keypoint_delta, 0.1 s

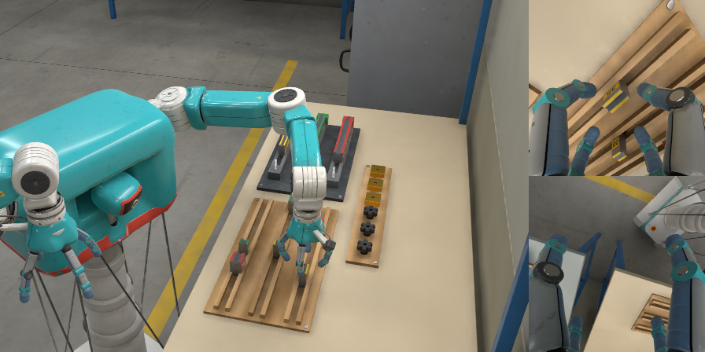R -353 727 769, 0 100 0, 64 1 77, 126, tips 0 -73 123, 72 0 123, 0 72 123, -72 0 123. L 87 928 1024, -1 100 0, -26 0 -97, 64, tips 0 38 123, 38 0 123, 0 -39 123, -39 0 123. Base. Camera 1871, 0 56 83, 100 0 0

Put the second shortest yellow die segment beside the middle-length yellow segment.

R500500500 L500500500498500491502500509t500516501i491500500m500507502r509500500 B500500500
